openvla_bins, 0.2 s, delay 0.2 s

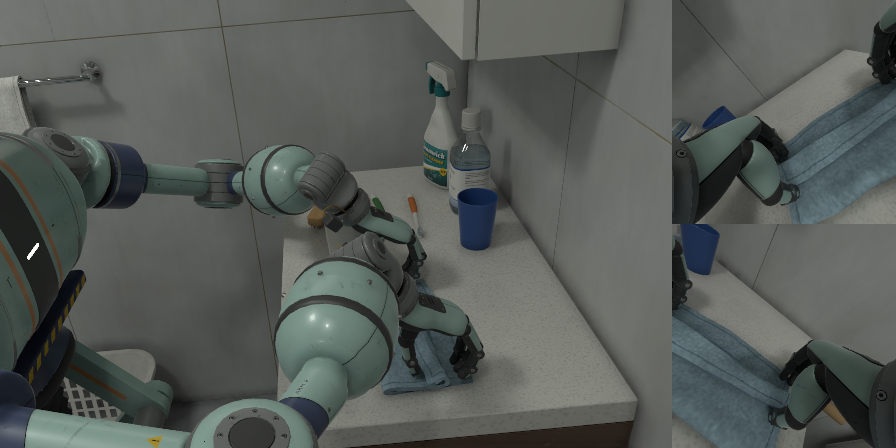R 139 193 838, 7 87 49, 98 -15 11, 43, tips 15 18 124, 21 76 125, 4 76 125, -12 75 121. L 97 91 1023, 7 87 48, -99 14 -10, 43, tips 15 -18 124, 21 -76 125, 4 -75 125, -12 -75 121. Camera 1479, -7 -87 -49

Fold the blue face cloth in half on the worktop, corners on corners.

136 128 129 128 128 128 113 128 128 128 128 128 128 128 128 128 128 128 128 136 128 129 128 128 128 113 128 128 128 128 128 128 128 128 128 128 128 128
